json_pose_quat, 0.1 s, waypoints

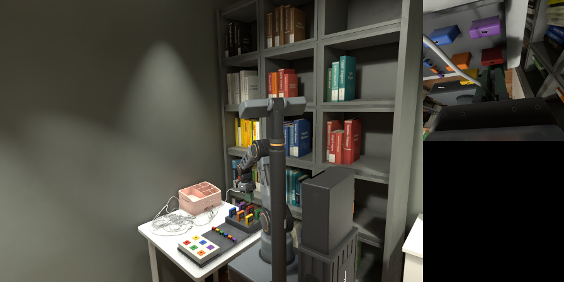R 378 -207 152, -18 0 -98, 0 -100 0, 10. Base. Camera -495 832 762, 74 -65 -18, -67 -74 -6
{"arm": {"position": [0.378, -0.207, 0.152], "rotation": [0.000, 0.996, -0.001, -0.091], "gripper": 0.010}, "base": [0.000, 0.000, 0.000]}

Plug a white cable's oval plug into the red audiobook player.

{"arm": {"position": [0.378, -0.207, 0.150], "rotation": [0.013, 0.996, -0.002, -0.092], "gripper": 0.001}, "base": [0.000, 0.000, 0.001]}
